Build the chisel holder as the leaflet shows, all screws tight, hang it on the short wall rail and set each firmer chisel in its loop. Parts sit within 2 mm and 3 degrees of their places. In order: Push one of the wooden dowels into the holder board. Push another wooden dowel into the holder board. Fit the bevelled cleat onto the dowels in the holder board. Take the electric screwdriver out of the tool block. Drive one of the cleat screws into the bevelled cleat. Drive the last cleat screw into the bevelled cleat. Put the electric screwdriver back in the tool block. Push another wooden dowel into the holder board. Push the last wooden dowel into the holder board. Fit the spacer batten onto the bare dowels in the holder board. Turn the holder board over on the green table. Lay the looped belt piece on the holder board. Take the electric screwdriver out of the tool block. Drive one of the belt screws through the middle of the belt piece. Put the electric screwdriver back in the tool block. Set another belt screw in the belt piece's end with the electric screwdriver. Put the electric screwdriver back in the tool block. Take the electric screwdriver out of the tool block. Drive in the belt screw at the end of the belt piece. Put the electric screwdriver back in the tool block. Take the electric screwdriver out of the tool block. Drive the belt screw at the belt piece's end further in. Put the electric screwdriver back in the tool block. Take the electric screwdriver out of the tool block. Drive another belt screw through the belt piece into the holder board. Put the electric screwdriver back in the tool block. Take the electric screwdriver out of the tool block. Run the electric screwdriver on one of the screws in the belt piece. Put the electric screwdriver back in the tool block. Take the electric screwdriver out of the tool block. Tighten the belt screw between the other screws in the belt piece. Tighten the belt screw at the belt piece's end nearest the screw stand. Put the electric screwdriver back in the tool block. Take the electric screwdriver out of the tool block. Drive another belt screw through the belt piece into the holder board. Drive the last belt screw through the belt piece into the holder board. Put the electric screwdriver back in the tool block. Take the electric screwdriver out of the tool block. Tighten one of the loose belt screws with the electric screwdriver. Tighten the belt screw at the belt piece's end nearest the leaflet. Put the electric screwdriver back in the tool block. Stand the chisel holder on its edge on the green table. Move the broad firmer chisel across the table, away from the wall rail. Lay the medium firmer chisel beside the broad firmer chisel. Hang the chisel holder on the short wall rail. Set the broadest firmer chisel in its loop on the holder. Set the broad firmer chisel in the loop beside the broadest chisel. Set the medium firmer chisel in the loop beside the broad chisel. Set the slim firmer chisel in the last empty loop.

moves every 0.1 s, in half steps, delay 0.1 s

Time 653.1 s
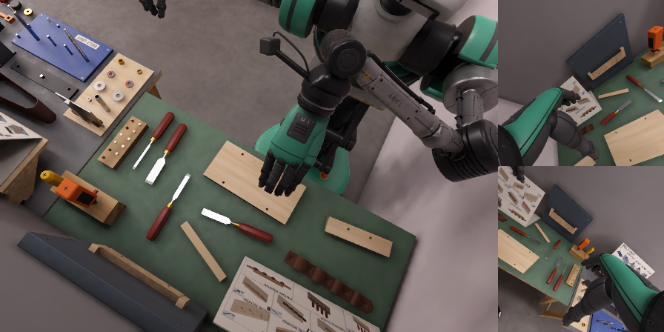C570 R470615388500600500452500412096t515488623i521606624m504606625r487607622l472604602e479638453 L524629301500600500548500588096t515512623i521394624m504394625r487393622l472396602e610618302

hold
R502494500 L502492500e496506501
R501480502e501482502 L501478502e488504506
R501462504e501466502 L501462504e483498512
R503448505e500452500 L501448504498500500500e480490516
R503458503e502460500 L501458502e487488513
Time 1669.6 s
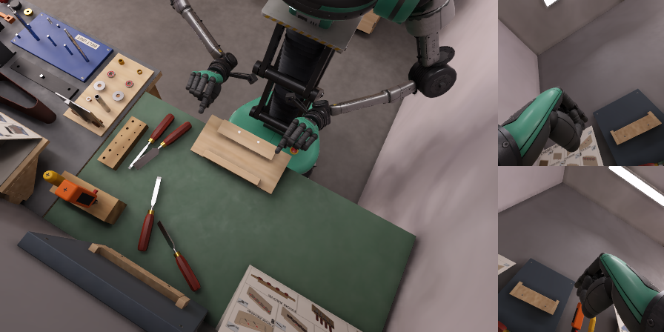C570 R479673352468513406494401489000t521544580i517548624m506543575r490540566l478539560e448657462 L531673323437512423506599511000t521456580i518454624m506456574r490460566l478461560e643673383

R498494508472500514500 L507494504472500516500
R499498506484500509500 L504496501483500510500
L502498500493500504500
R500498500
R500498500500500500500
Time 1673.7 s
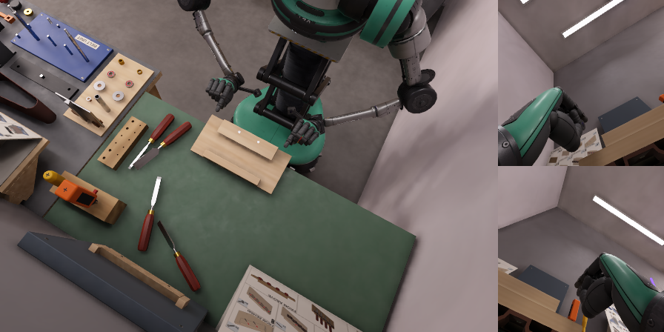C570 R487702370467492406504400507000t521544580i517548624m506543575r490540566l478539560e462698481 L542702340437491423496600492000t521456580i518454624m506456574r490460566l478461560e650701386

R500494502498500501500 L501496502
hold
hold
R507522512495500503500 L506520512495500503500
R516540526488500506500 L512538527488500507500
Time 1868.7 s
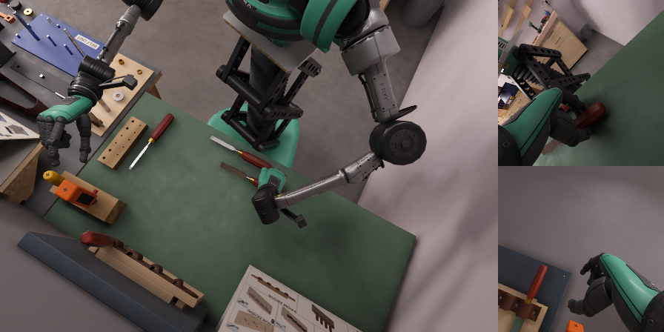C570 R417645305498545411475413457037t515512624i515582625m506544574r490540566l479539560e432665440 L530722311485599508455500411026t515478625i524437626m506437626r490460566l479461560e592644318

Lt500496499i500504499m500501499
Lt501486497i499508498m500504498r500500499l500500499
Lt502477494i499512497m499508496r500500497l500500497
L500496500t503472491i498514495m499512494
L500486500r500500497l501500497
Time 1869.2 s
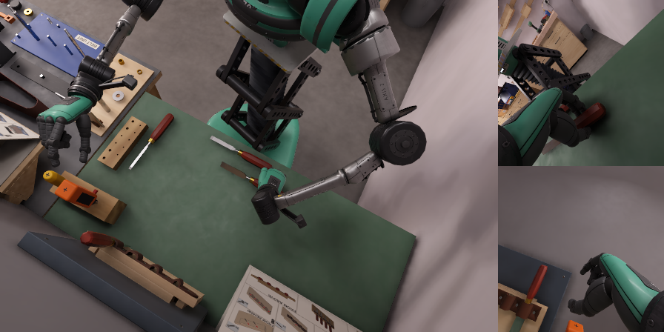C570 R417645305498545411475413457037t515512624i515582625m506544574r490540566l479539560e432665440 L529722311485599508455500411022t515475624i524439626m506438625r490460564l479461558e592644318

L500470500i497515495m500513495r500500497
L500452500t503474492r500500497l501499498
L500442500r500500497l500500498
L498438500
L498452500m498512494r500499497l500500498
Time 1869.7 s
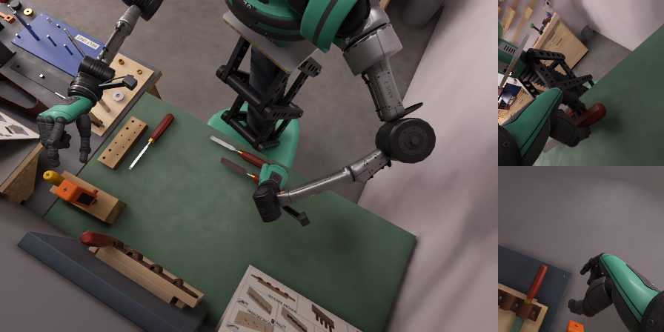C570 R417645305498545411475413457037t515512624i515582625m506544574r490540566l479539560e432665440 L529712311485599508455500411021t515475624i524440626m507439626r490460559l479460554e594640317

L500476502
hold
Lr499499499l500499499
hold
L500498500
Lt504473491i497515494r500499499l500499499
hold
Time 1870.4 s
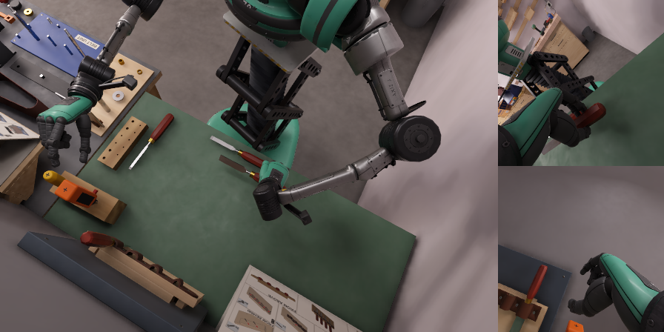C570 R417645305498545411475413457037t515512624i515582625m506544574r490540566l479539560e432665440 L529707311485599508455500411021t515475624i524440626m506439625r490458557l478459552e595638317

hold
L488474491513490499500
L477448482523478497500
L470434477529472499500
L470436479530472497500
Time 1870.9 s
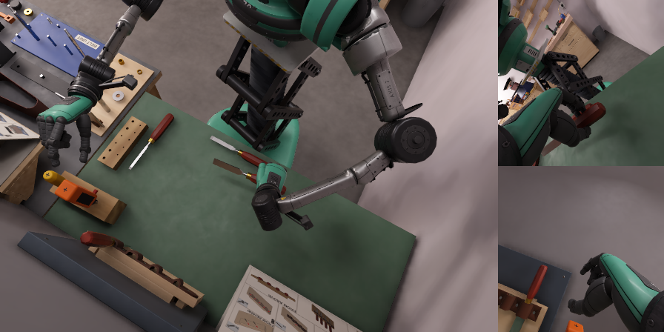C570 R417645305498545411475413457037t515512624i515582625m506544574r490540566l479539560e432665440 L526700309485597517464511407021t515475624i523440626m506439625r490458556l478458551e593639316

L470436477530474497500
L470436477528474496500
L470436479527474498500
L472438481528474496500
L472438479530472497500
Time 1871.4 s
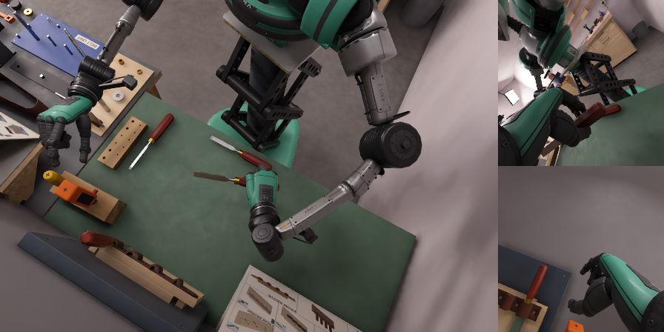C570 R417645305498545411475413457037t515512624i515582625m506544574r490540566l479539560e432665440 L518683304481591538487536407021t515475624i523440626m506439625r490458556l478458551e585640313

L472436479530472497500
L472438477527472498500
L472438477527474498500
L472438479530474497500
L472438481530474497500t502473492i498516494m500511495r500499500
